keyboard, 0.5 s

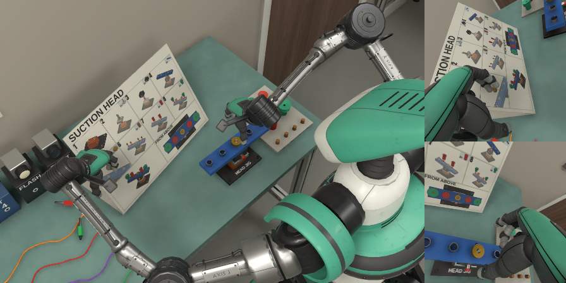R 62 1067 763, 0 100 0, -40 0 92, 57, tips 15 1 126, 20 96 127, 5 51 103, -10 40 66, -21 39 60. L -280 1047 588, 0 100 1, -29 0 -96, 65, tips 15 -7 125, 24 -87 126, 7 -87 125, -10 -41 66, -21 -39 59. Base. Camera 2099, 0 83 56, 100 1 0

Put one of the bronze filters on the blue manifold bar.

R> z15 thumb 0 -4 -1 index -3 3 -2 middle 1 -2 -16
